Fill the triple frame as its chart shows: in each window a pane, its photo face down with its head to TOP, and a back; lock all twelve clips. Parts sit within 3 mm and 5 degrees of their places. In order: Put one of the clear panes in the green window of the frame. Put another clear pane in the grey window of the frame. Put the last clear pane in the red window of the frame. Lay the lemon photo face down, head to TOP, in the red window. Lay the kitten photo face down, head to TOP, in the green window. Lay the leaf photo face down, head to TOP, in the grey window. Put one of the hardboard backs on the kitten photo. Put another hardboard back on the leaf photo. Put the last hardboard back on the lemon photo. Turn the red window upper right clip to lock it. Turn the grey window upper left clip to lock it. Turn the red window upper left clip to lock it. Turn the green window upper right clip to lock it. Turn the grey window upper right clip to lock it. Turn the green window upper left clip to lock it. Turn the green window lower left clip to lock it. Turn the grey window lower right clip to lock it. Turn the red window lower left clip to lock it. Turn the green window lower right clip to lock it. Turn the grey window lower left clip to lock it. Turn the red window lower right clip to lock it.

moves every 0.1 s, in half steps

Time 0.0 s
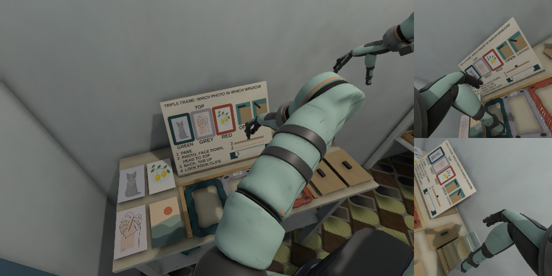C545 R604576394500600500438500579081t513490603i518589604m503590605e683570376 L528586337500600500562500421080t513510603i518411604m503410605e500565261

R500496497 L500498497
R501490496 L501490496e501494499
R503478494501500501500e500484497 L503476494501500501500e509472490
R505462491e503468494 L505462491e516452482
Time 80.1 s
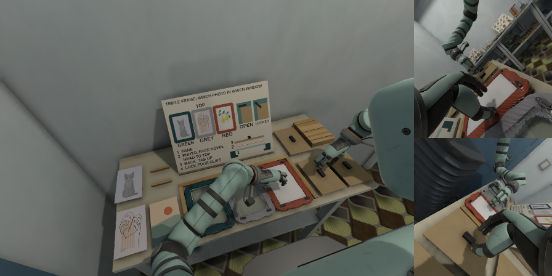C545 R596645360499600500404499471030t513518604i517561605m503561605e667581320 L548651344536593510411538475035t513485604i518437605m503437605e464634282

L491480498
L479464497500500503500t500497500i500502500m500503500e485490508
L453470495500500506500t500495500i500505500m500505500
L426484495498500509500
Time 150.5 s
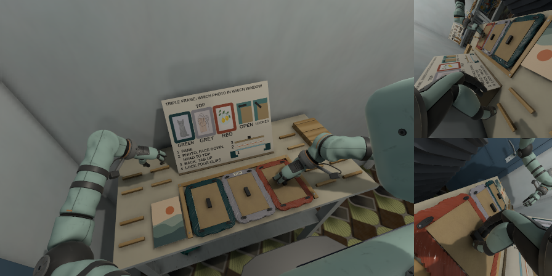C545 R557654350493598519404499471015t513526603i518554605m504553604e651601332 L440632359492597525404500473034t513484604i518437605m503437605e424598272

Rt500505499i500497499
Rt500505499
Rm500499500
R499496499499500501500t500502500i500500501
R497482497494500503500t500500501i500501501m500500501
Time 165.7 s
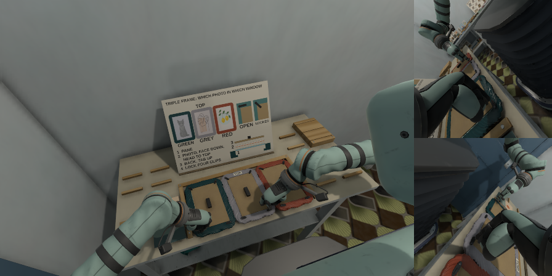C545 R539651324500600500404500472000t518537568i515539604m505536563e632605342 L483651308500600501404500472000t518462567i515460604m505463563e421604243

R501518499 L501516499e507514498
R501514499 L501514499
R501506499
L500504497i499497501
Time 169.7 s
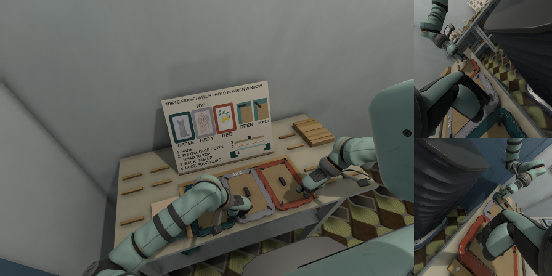C545 R572650334500600500404500472000t518537568i515540604m505536563e660587328 L515650318499600500404499472000t518462567i515459605m505463563e434618269

R526508504 L537504504i500501500
R506514500 L511514499
R498516496 L500516497
R499514499 L497514497
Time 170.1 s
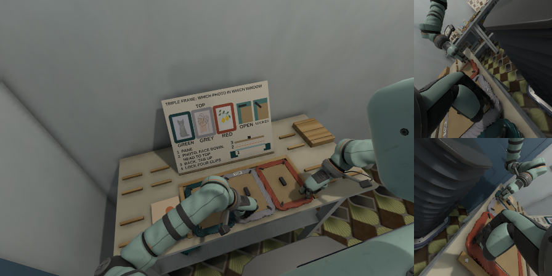C545 R573653334500600500404500472000t518537568i515539604m505536563e662587326 L518653318500600500404500472000t518462567i515460605m505463563e438622271

hold
L499502499
R500504503 L497502503
R499504507i500502501 L496502507
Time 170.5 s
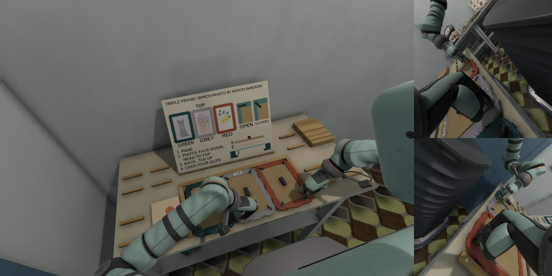C545 R573653335500600500404500472000t518537568i515539604m505536563e662587326 L518653319500600500404500472000t518462567i515460604m505463563e438622271

R500504508 L493502507
R502504510 L490502508
R505504510 L489502506
R505504507i499502501 L490502505
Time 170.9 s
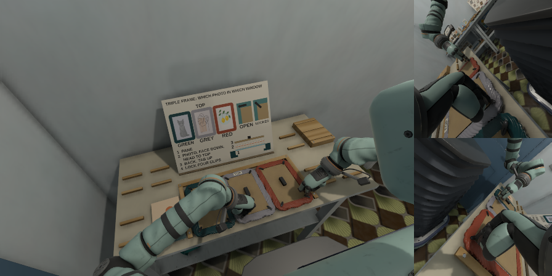C545 R574653337500600500404500472000t518537568i515540604m505536563e662587327 L517654320500600500404500472000t518462567i515460605m505463563e438622271

R504504504
R501502501 L496498499
R501490499i499503501 L497486497
R500478497 L500474497i499500500
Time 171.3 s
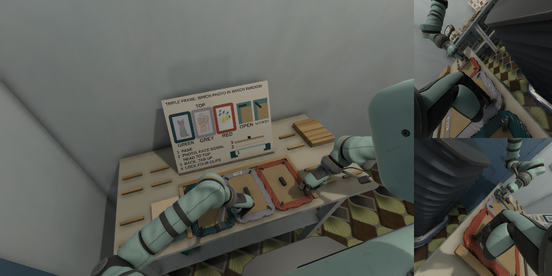C545 R574652337500600500404500472000t518537568i514541605m505536563e662586327 L516652321500600500404500472000t518462567i515460605m505463563e437621271

R497480497i500501500 L500478497
R500490497i500499500 Li499500500
R500496497 Li500501500
hold
hold
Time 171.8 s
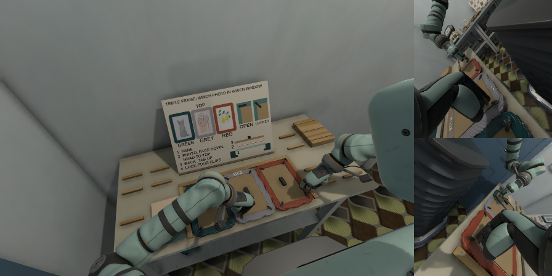C545 R574650337500600500404500472000t518537568i514540605m505536563e662585327 L516650320500600500404500472000t518462567i515460604m505463563e436619272

hold
R500480500 L499482499i500499500
R502464504 L493466502
R505460521 L475462507
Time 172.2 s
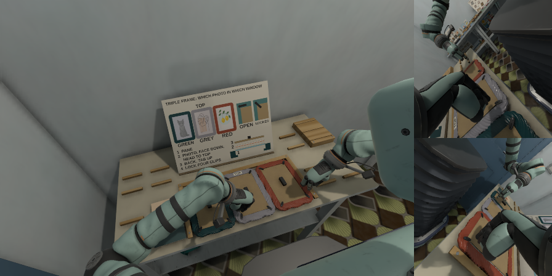C545 R574646339500600500404500472000t518537568i514540605m505536563e662582327 L515646321500600500404500472000t518462567i515460604m505463563e435617274

R508464542 L454466512e476472491
R512466565 L432474519
R515466581 L413478524
R519468590 L405480527
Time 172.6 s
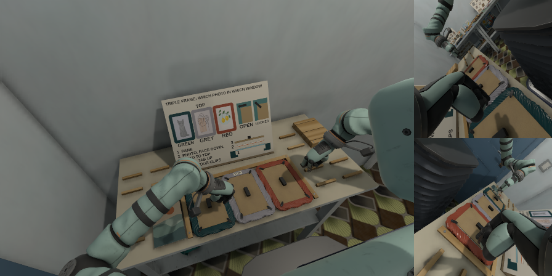C545 R577638355500600499404500472000t518537568i514540605m505536563e661579329 L498640326500600500404500472000t518462567i515460604m505463563e428609270

R519468590 L405480527
R518470584 L405478527
R516472577 L405478527e484474485
R513478557 L407478529
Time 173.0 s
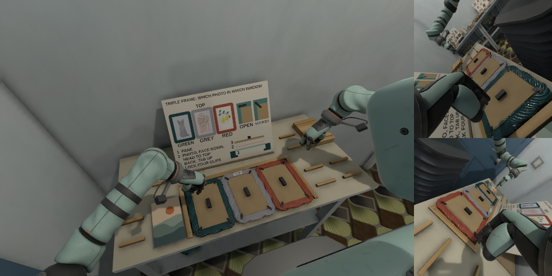C545 R581632373500600499404499472000t518537568i514540605m505536563e657579333 L477636333500600500404500472000t518462567i515460604m505463563e422601264

R507486534 L407480529
R504492514 L409480526
L418480522
R501498499 L440484516
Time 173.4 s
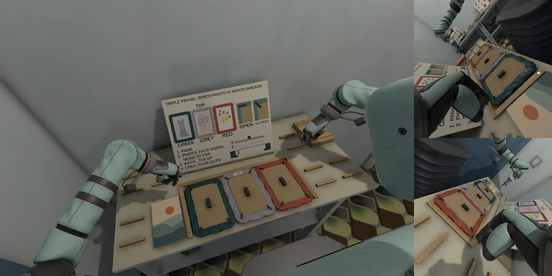C545 R582631376500600500404500472000t518537568i514540605m505536563e655579335 L458632338501600500404501472000t518462567i515460604m505463563e420596264

L465490509
L485496505
L497496500
hold
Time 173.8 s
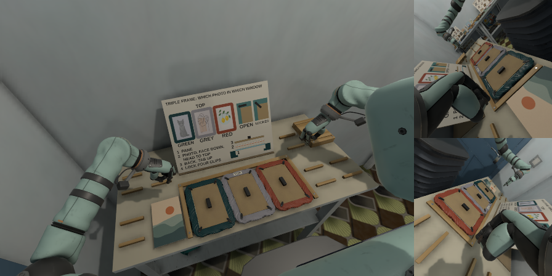C545 R582632376500600500404500472000t518537568i514540605m505536563e655579335 L455631339500600500404500472000t518462567i515460604m505463563e420595265

hold
hold
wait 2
R483504492500496500500
R460510488500490500500
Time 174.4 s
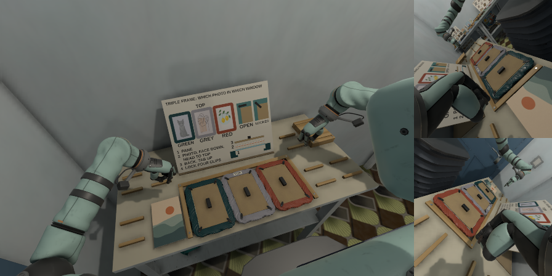C545 R579633375500600500405500470000t518537568i514540605m505536563e654579336 L455631339500600500404500472000t518462567i515460604m505463563e420595264

R434518481501484501500
R411528476501480501500
R401530472500478500500
R399530471500476500500
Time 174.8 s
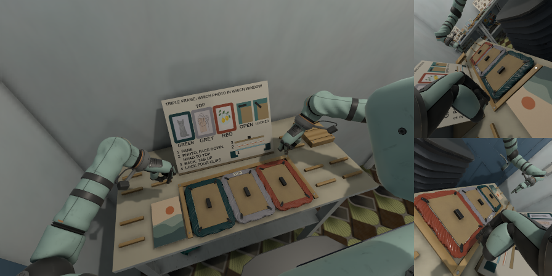C545 R559639370500600499411500455000t518537568i514540605m505536563e642587343 L455632340500600500404500472000t518462567i515460604m505463563e420595264

R401530472501476501500 L500498497
R402530471501478501500
R402528471501478501500e405524524
R405528473501478501500
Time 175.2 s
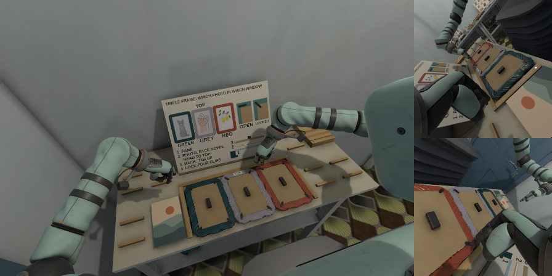C545 R537647365500600499420500440000t518537568i514540605m505536563e622594350 L455632339500600500404500472000t518462567i515460604m505463563e420595264

R427522479501482501500
R452514484501488501500
R478514491
R497516497
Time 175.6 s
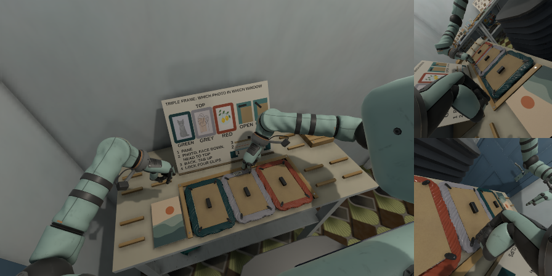C545 R528651362500600500425500434000t518537568i514540605m505536563e610597351 L454632339500600500404500472000t518462567i515460604m505463563e420595264

R503516500
R503514500
hold
hold
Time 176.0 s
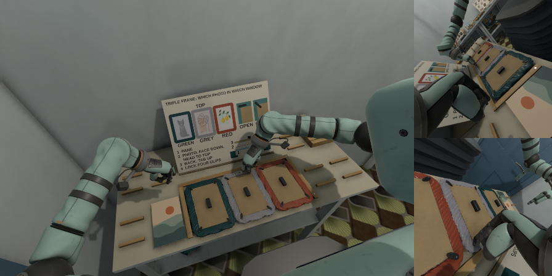C545 R528653362500600500425500434000t518537568i515539604m505536563e609599350 L455632339500600500404500472000t518462567i515460604m505463563e420595264

hold
R506504500
hold
R507504498i500502501
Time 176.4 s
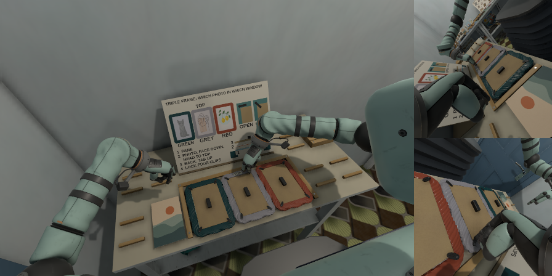C545 R528653362499600500425500434000t518537568i515539604m505536563e609599350 L455632339500600500404500472000t518462567i515460604m505463563e420595264

hold
R506504500
R506504500
R506502500i499503501
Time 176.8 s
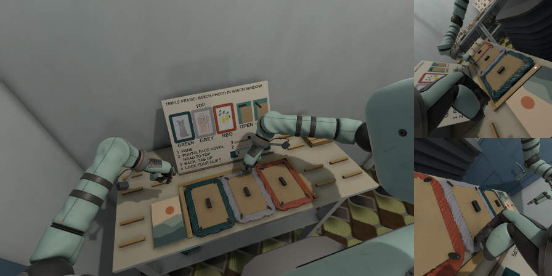C545 R528653362500600500425500434000t518537568i515539604m505536563e610599350 L455632339500600500404500472000t518462567i515460604m505463563e420595264

R504490498
R504478498
R514480494500506500500i500501500
R525490487500512500500i500499500
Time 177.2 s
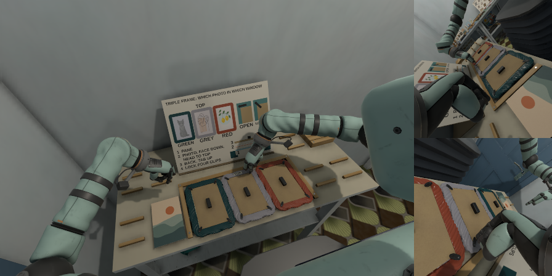C545 R530650361500600500423500437000t518537568i514541605m505536563e612597351 L454632340500600500404500472000t518462567i515460604m505463563e420595264

R541494478500522500500
R555496469500530500500i500499500
R563498466500534500500
R565498467500536500500
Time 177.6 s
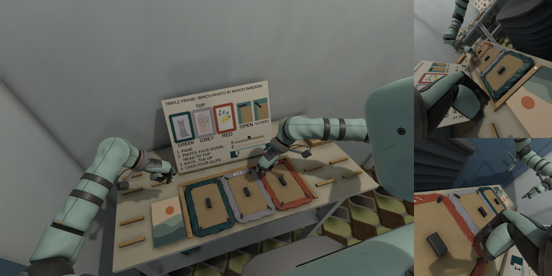C545 R542650355500600501410501456000t518537568i514541605m505536563e628596347 L455632339500600500404500472000t518462567i515460604m505463563e420595264

R562498467499536501500
R561498466497536500500
R562498464497534500500
R563498466500534500500
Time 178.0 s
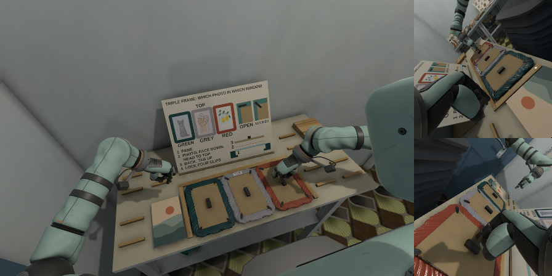C545 R556650348500600501402500483000t518537568i514541605m505536563e646593339 L455632339500600500404500472000t518462567i515460604m505463563e420595264

R563498466500536500500
R562496464499536499500
R561496466497534500500
R556498468499532501500
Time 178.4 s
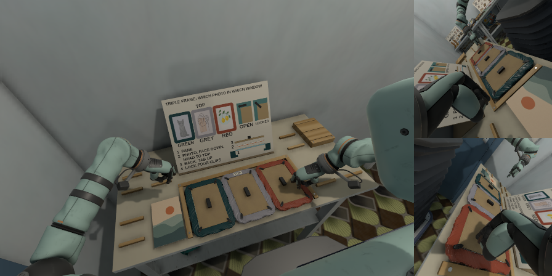C545 R569650340499600500401499510000t518537568i514541605m505536563e660587328 L455632339500600500404500472000t518462567i515460604m505463563e420595264

R543498474500524500500
R528500484499516499500
R515508492499508499500
R504516496
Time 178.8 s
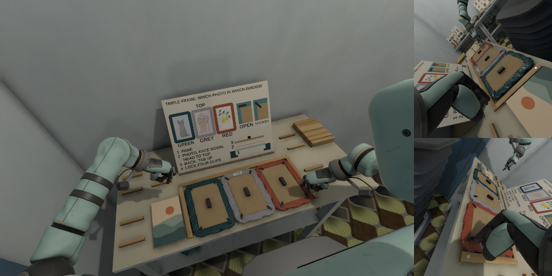C545 R575651338500600500402500520000t518537568i514541605m505536563e666584321 L455632339500600500404500472000t518462567i515460604m505463563e420595265

R499516499
R501514499
R501506499
hold
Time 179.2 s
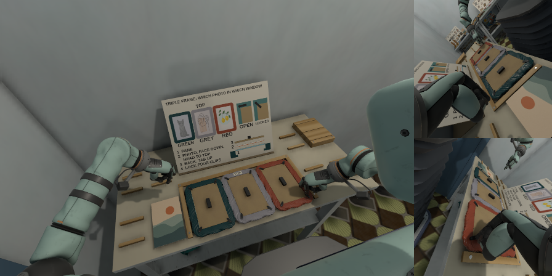C545 R574653338500600500402500520000t518537568i514540605m505536563e666586321 L455632339500600500404500472000t518462567i515460604m505463563e420595265

hold
R501504496
hold
R500504494
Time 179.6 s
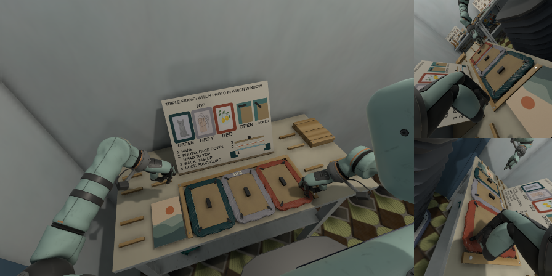C545 R574653337500600500402500520000t518537568i515540604m505536563e666587321 L455632339500600500404500472000t518462567i515460604m505463563e420595265

hold
R501504496
R501504496
R501502496
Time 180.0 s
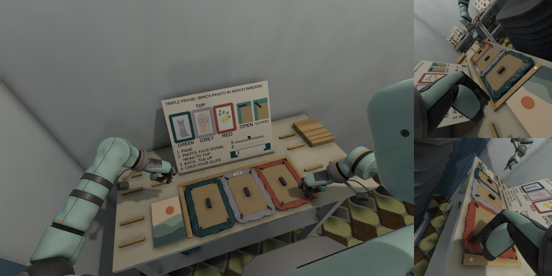C545 R573653337500600500402500520000t518537568i515540604m505536563e665587321 L455632339500600500404500472000t518462567i515460604m505463563e420595265

R503490497i500502501
R503478500
R505474513500494500500i500501500 L501496499
R507476531500488500500i499500500
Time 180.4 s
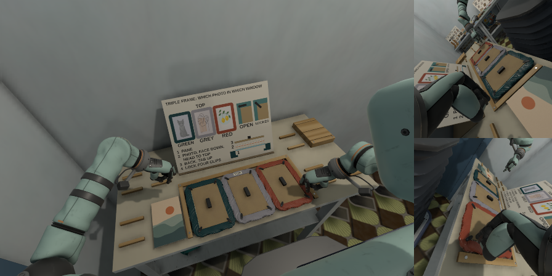C545 R574649339500600500401500517000t518537568i515540604m505536563e666584322 L455632339500600500404500472000t518462567i515460604m505463563e420595265

R513470557501480499500i499500500
R518460581501472499500i500501500
R520452594500466500500
R520448597499464501500
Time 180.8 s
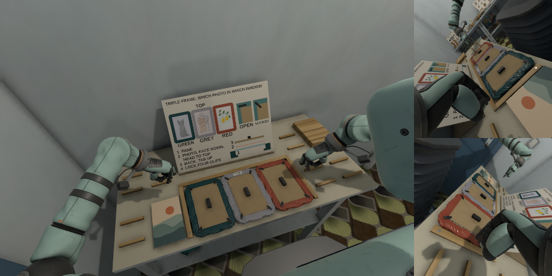C545 R578641358501600500400501495000t518537568i515540604m505536563e663576327 L455632340500600500404500472000t518462567i515460604m505463563e420595265

R520450594500466500500i500499500
R517454586501468501500i500500501
R513464563501476501500
R509476538500486500500
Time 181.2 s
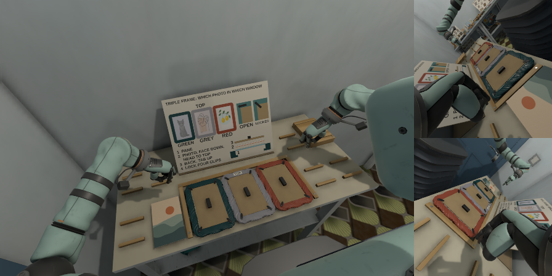C545 R582632375499600500403499474000t518537568i515539604m505536563e657577334 L455632340500600500404500472000t518462567i515460604m505463563e420595265

R505488515500492500500
hold
R500498497501500499500
hold
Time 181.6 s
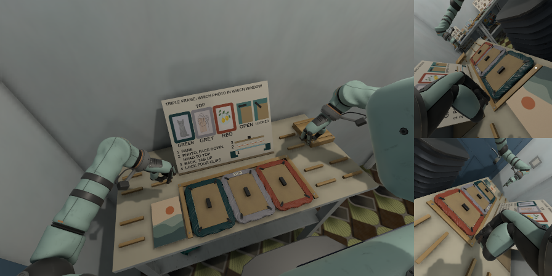C545 R582631376500600500404500472000t518537568i515539604m505536563e655577335 L455632339500600500404500472000t518462567i515460604m505463563e420595264

hold
hold
hold
R501496499
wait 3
L517502494500496500500
